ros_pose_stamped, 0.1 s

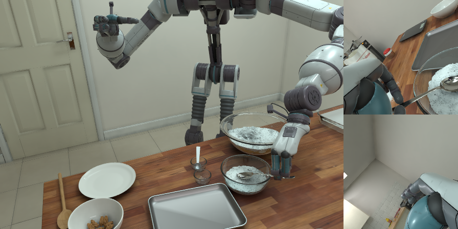R 632 -165 512, 27 96 7, 96 -27 10, 119, tips 21 -14 152, 30 130 154, 6 130 155. L 804 465 80, 18 8 -98, -97 19 -16, 0, tips 25 -43 134, 28 -68 137, 8 -55 82. Camera 1559 468 642, -81 -39 -43, -41 91 -6
right_pose: {position: {x: 0.6318, y: -0.1652, z: 0.5121}, orientation: {x: -0.521, y: -0.439, z: -0.605, w: 0.413}}
right_gripper: {position: 0.1190}
right_thumb: {thumb_x: 0.0214, thumb_y: -0.0136, thumb_z: 0.1519}
right_index: {index_x: 0.0299, index_y: 0.1296, index_z: 0.1536}
right_middle: {middle_x: 0.0058, middle_y: 0.1302, middle_z: 0.1545}
left_pose: {position: {x: 0.8040, y: 0.4649, z: 0.0799}, orientation: {x: -0.637, y: 0.765, z: -0.028, w: 0.094}}
left_gripper: {position: 0.0000}
left_thumb: {thumb_x: 0.0245, thumb_y: -0.0426, thumb_z: 0.1336}
left_index: {index_x: 0.0282, index_y: -0.0677, index_z: 0.1366}
left_middle: {middle_x: 0.0085, middle_y: -0.0555, middle_z: 0.0819}

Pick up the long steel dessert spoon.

right_pose: {position: {x: 0.6317, y: -0.1654, z: 0.5121}, orientation: {x: -0.521, y: -0.439, z: -0.605, w: 0.413}}
right_thumb: {thumb_x: 0.0212, thumb_y: -0.0135, thumb_z: 0.1519}
right_middle: {middle_x: 0.0057, middle_y: 0.1302, middle_z: 0.1545}
left_pose: {position: {x: 0.8039, y: 0.4648, z: 0.0801}, orientation: {x: -0.637, y: 0.765, z: -0.028, w: 0.094}}
left_gripper: {position: 0.0023}
left_thumb: {thumb_x: 0.0246, thumb_y: -0.0395, thumb_z: 0.1336}
left_index: {index_x: 0.0277, index_y: -0.0718, index_z: 0.1367}
left_middle: {middle_x: 0.0085, middle_y: -0.0550, middle_z: 0.0834}
